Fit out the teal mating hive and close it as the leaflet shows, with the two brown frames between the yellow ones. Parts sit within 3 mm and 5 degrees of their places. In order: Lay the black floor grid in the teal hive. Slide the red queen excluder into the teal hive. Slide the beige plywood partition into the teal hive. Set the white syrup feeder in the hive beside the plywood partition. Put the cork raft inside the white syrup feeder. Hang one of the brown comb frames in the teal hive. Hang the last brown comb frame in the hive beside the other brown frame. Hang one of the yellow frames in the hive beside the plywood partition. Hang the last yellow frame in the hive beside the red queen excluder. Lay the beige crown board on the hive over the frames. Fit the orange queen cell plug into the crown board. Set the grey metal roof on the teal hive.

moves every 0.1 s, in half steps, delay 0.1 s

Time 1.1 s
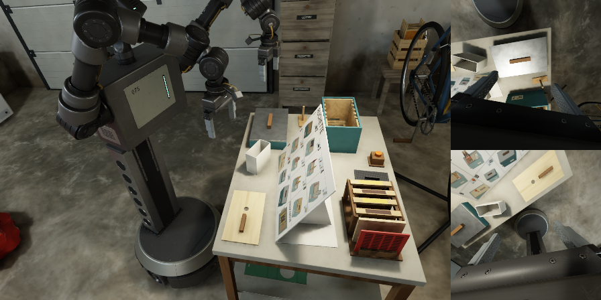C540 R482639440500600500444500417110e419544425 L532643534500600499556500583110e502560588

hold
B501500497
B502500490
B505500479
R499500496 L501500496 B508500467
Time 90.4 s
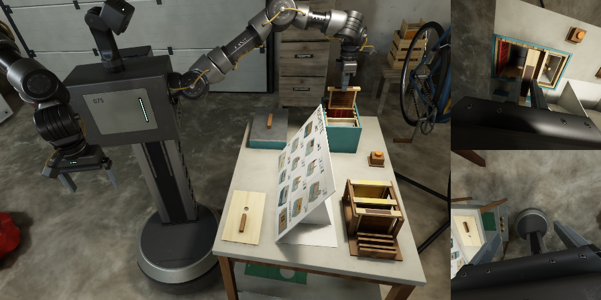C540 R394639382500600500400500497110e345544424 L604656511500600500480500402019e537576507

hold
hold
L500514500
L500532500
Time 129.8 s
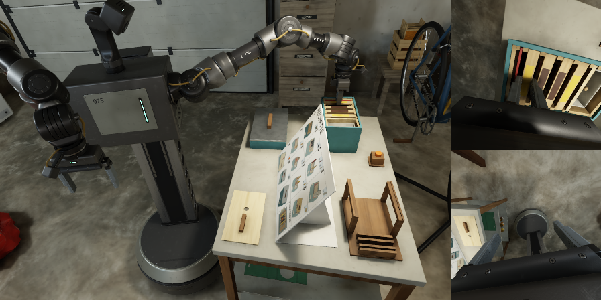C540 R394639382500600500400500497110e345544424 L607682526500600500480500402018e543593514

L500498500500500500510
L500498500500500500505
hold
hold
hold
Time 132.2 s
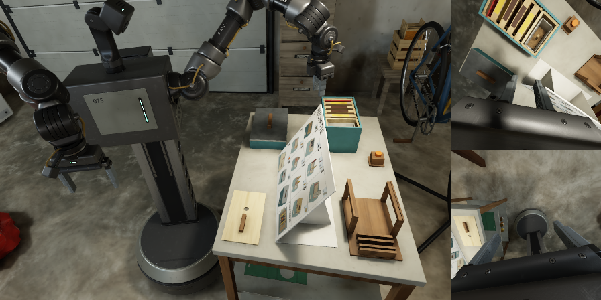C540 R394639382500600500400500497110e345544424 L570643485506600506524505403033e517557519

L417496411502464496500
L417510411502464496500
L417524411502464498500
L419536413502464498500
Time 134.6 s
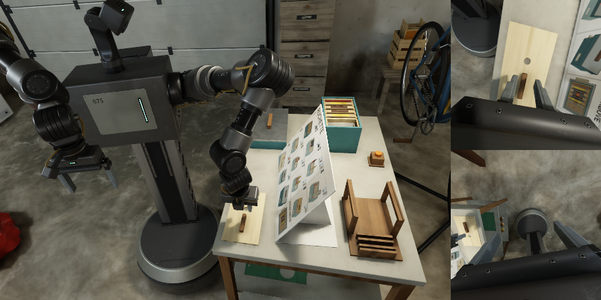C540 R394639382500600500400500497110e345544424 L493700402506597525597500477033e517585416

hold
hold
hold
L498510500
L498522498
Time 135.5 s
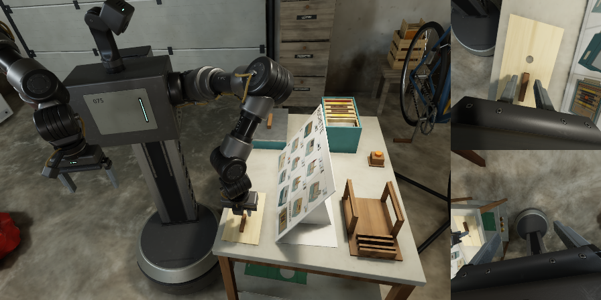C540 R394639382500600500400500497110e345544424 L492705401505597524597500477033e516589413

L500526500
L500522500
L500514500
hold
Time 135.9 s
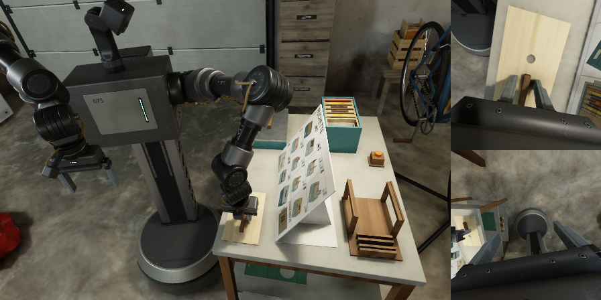C540 R394639382500600500400500497110e345544424 L492710401505597524597500478033e515593411

hold
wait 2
L500500500500500500466
hold
hold
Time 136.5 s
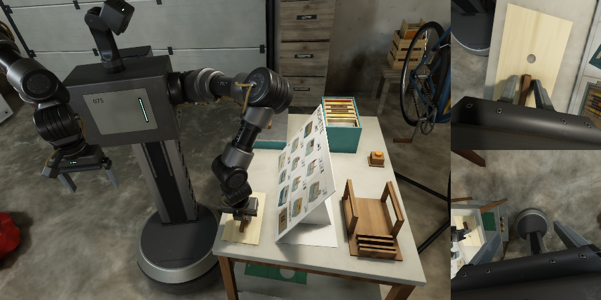C540 R394639382500600500400500497110e345544424 L492711401505597524597500478033e515594411

hold
hold
hold
L500492502
L500476502
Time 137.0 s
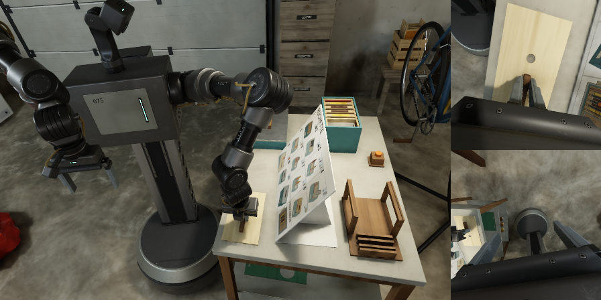C540 R394639382500600500400500497110e345544424 L492711401505597524597500477013e515594411

L504454504
L511430511
L524416524
L540408538
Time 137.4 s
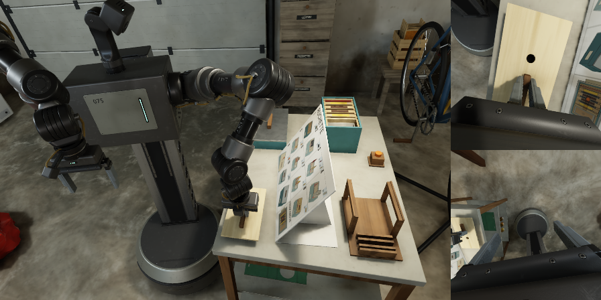C540 R394639382500600500400500497110e345544424 L493704402505597524597500478013e517588415

L553408547
L557410553
L559412555
L559414555
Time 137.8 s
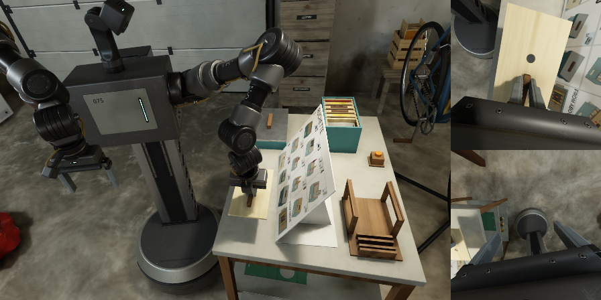C540 R394639382500600500400500497110e345544424 L502686410505597523597501477013e525576431

L561412554
L562412556
L562412556502498498500e512460603
L560414557e493452597
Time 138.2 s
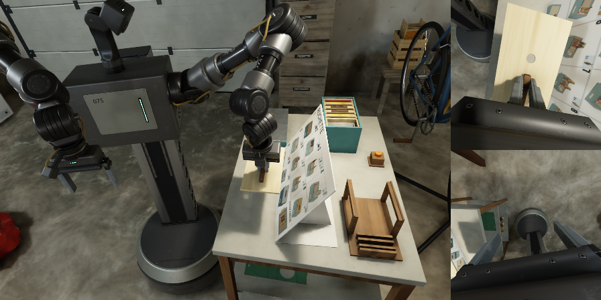C540 R394639382500600500400500497110e345544424 L513669421505597523597501477013e532568453

L561412554e474440591
L561412554e464436586
L566416560e466446584
L568428564e461452576
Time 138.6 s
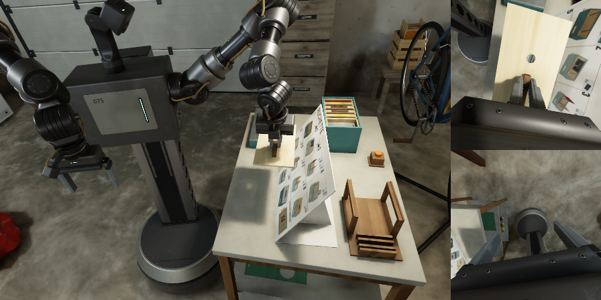C540 R394639382500600500400500497110e345544424 L525653431505597524598501478013e529559471

L577440569e458458568
L583450572e463468560
L588464578e481484556
L588478580e493498551
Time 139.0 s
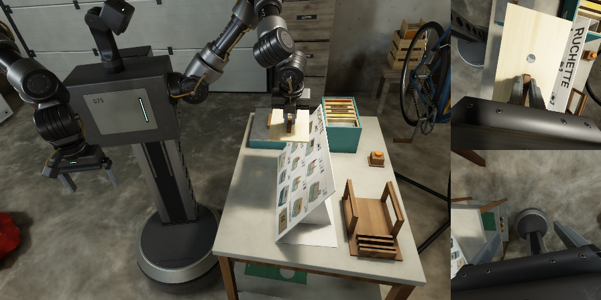C540 R394639382500600500400500497110e345544424 L539641444505597524598501478013e522551486

L590490580502498498500e498504542
L590496580
L592496582
L590496580
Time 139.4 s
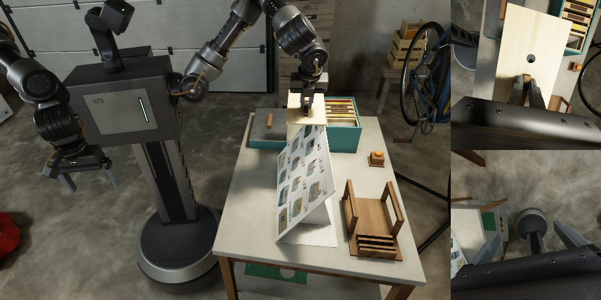C540 R394639382500600500400500497110e345544424 L555639460504597524598501479013e522552495

L590496582
L590498582
L590498582
L590496580
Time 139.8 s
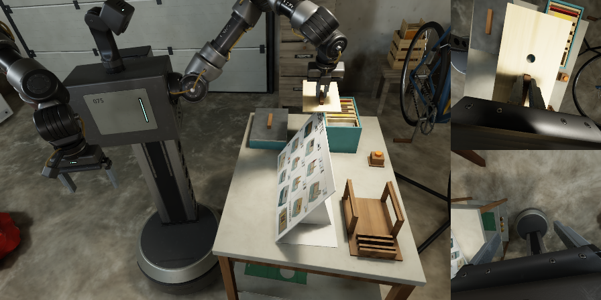C540 R394639382500600500400500497110e345544424 L572639475504597524598501479013e524555499

L590496580
L592496582
L588506580500498498500
L584520576
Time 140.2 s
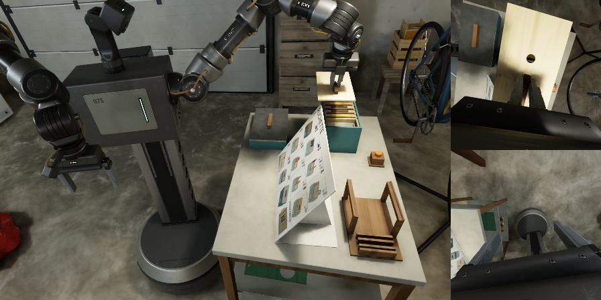C540 R394639382500600500400500497110e345544424 L589639491504597524598501479013e528559497

L568548560502500498500
L546578540
L524602520
L509612509
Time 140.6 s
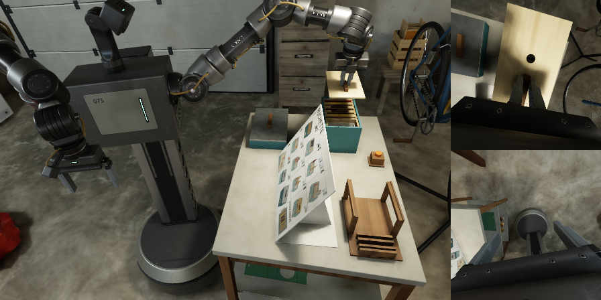C540 R394639382500600500400500497110e345544424 L602648502504597524598501479013e536569496

L502608504
L500596500
L500576500
L498556500
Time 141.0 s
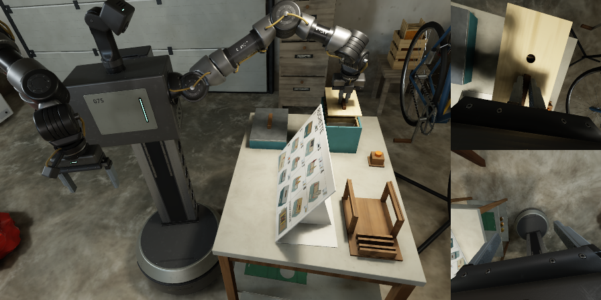C540 R394639382500600500400500497110e345544424 L603669504505597524598500479013e541580501

L498530502
L498512500
hold
hold
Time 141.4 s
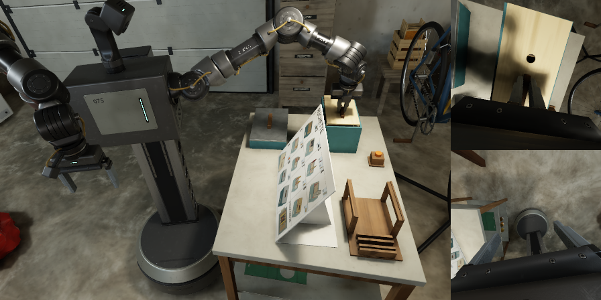C540 R394639382500600500400500497110e345544424 L603677503505597524598500479013e543584502

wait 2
L500504500
L500510500500498500500
L498514500
L500512500
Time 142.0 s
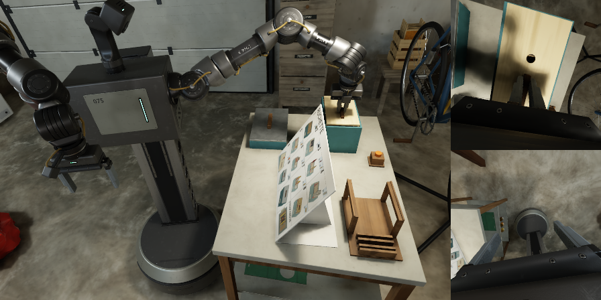C540 R394639382500600500400500497110e345544424 L603678503505597524598500479013e543585502

hold
hold
L498498500
hold
hold
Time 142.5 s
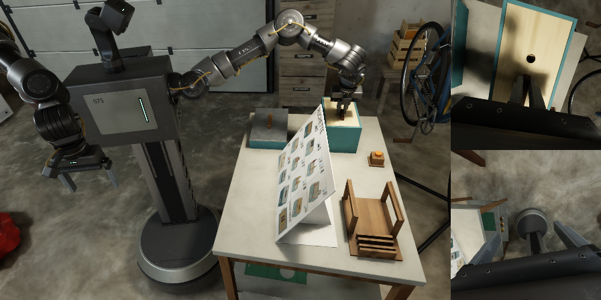C540 R394639382500600500400500497110e345544424 L603679503505597524598500480013e544586502

hold
L500500500500500500513
hold
hold
hold
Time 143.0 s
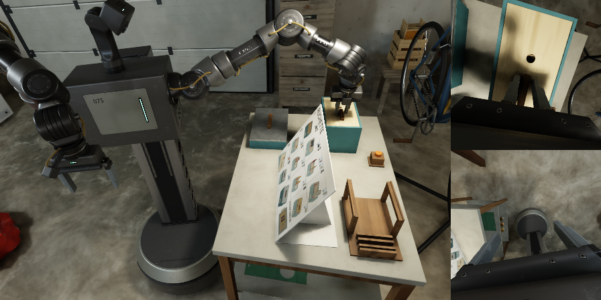C540 R394639382500600500400500497110e345544424 L603679503505597524598500480026e544586502

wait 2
L500484498
L501466494500502500516
L512452477500508500500
L526454455500518500500
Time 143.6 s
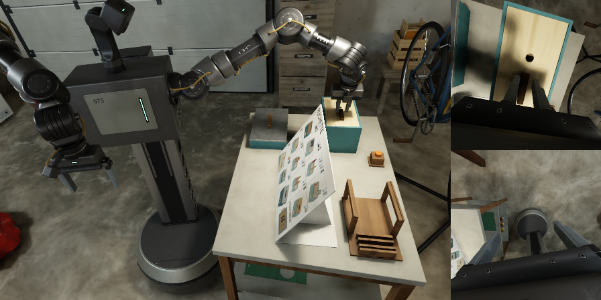C540 R394639382500600500400500497110e345544424 L603676503505597524598500479033e543585502

L543472428500536500500
L557492406500550500500
L564508395500562500500
L564514395500568500500
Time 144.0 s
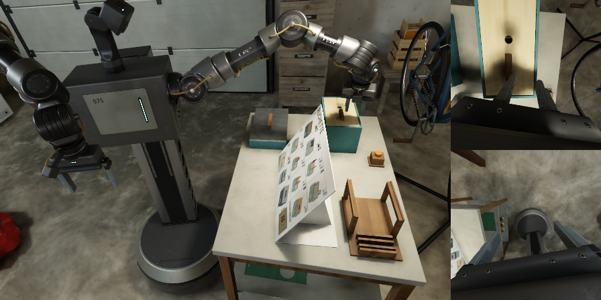C540 R394639382500600500400500497110e345544424 L612671488511597522590500455042e545584491

L561516398500574500500
L557520402498574498500
L552534411498574498500
L545552421498572498500
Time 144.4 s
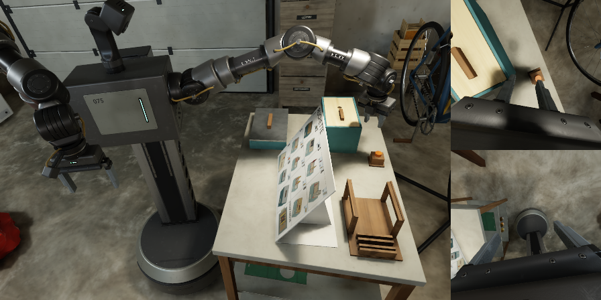C540 R394639382500600500400500497110e345544424 L623674470519597515559501419042e548590476

L531570447500562500500
L519578470498548498500
L507568489498532498500
L502546496498520498500
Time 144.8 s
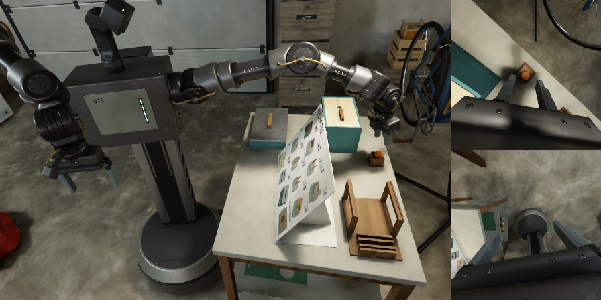C540 R394639382500600500400500497110e345544424 L629688460523597507525501403042e550600470

L500522500
hold
hold
hold
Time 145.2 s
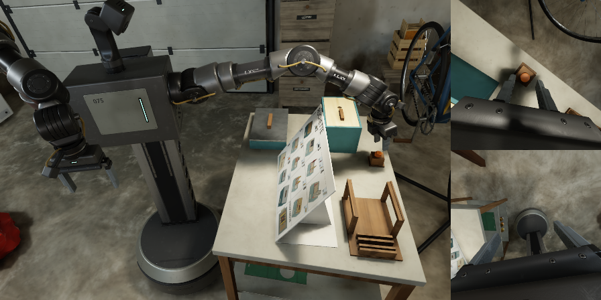C540 R394639382500600500400500497110e345544424 L629692460524597505519500402042e551603472

hold
L498510500
L498522500
L498532500
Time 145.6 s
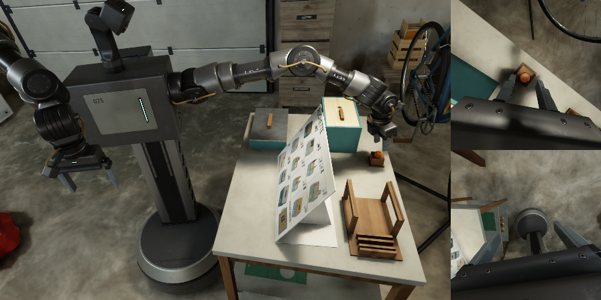C540 R394639382500600500400500497110e345544424 L629693460524597505519500402042e551603472

L502534498
L502532498
L500530500
L498526500
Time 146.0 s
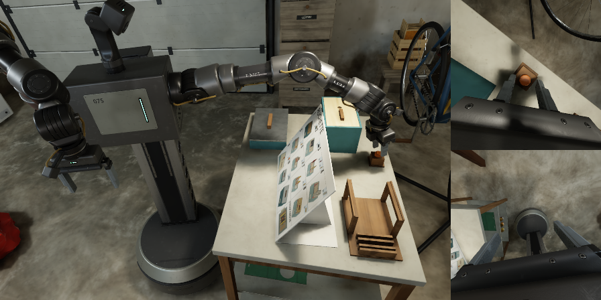C540 R394639382500600500400500497110e345544424 L629700460524597505519500402042e551608471

L498522500
hold
L500504500
hold
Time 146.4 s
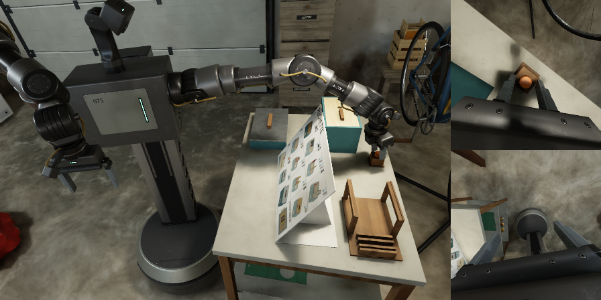C540 R394639382500600500400500497110e345544424 L629703460524597505519500402042e552611471

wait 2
L500500502500500500460
L500500500500500500460
L500500500500500500461
hold
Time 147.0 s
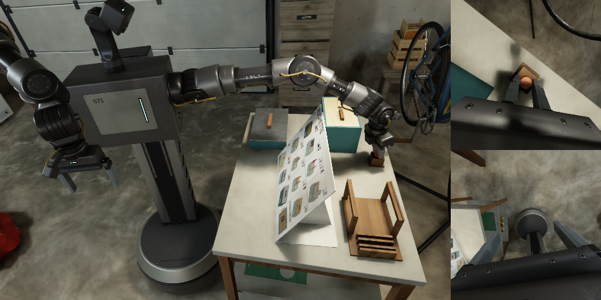C540 R394639382500600500400500497110e345544424 L629703460524597505519500402023e552611471

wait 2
L500490500
L500476500
L500452500
L498426500
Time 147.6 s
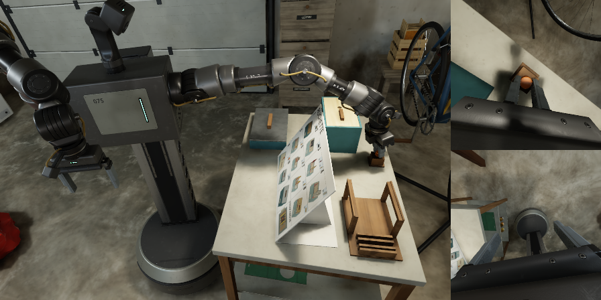C540 R394639382500600500400500497110e345544424 L629702460524597505519500402022e552610471

L496404500
L496388502
L491386515
L485390536
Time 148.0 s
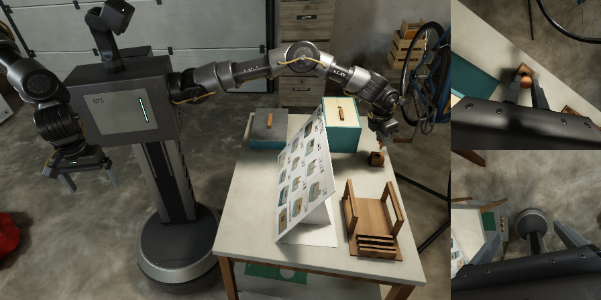C540 R394639382500600500400500497110e345544424 L629685460524597504519500402022e550599473

L474412563e473414553
L462438588
L454464605
L452476611
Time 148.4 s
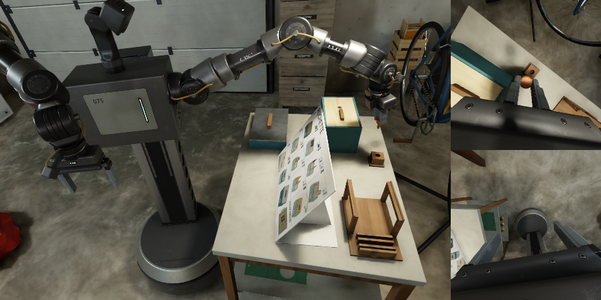C540 R394639382500600500400500497110e345544424 L625668470524597505519500402022e545582482

L452482613
L452484611
L450488609
L452492609
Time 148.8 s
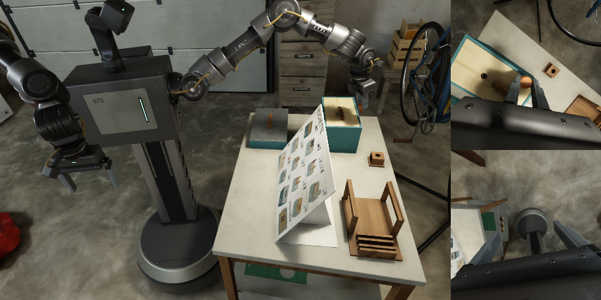C540 R394639382500600500400500497110e345544424 L615664491524597504519500402022e538573500

L455504601
L464522586
L473536559
L487538529
